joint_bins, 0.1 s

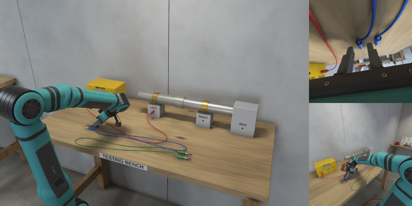R joints 22 -14 130 46 79 -115, 479 0 26, 16 70 -69, -97 23 0, 29. Camera -767 -556 761, 89 16 -42, 17 -99 -1

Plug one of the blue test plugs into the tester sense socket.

128 128 128 128 128 128 68
